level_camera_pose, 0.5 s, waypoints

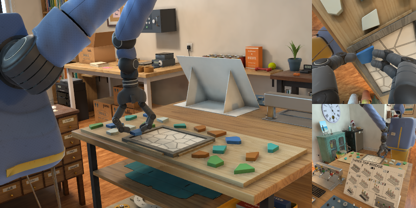R -110 448 1476, 2 100 0, 98 -2 17, 37, tips 0 -30 159, 15 30 160, -15 29 160. Camera 1341, -1 23 97, 100 6 0
R473612619502600500598498517037t500500500i500500500m500500500

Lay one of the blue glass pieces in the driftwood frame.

R472616619502600500598498517023t500502499i500498499m500498499
